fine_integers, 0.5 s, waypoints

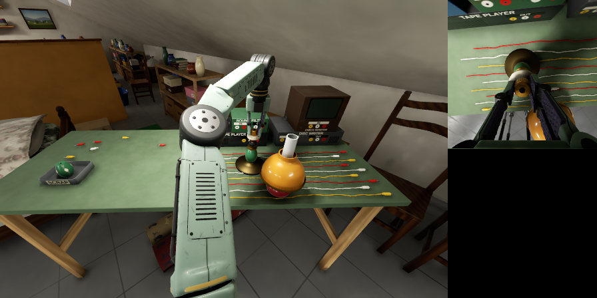R 851 -168 971, 0 0 -100, -12 -99 0, 28. Base. Camera 244 -5 1312, 81 -5 -58, -6 -100 0
85117,-16765,97075,31336,-1921,33,2750,0,0,0

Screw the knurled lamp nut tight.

85216,-16771,97074,24932,-19077,-2,1796,-7,-21,-1
